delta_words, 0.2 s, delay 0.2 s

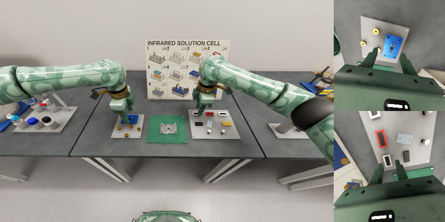R 153 409 368, 0 100 1, -1 1 -100, 33. L -174 405 333, 1 100 1, 2 -1 100, 62. Base. Head 1 49. Camera 462, 0 75 66, 100 0 0

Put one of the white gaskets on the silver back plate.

R left 1 down 18 away 5 B500500500
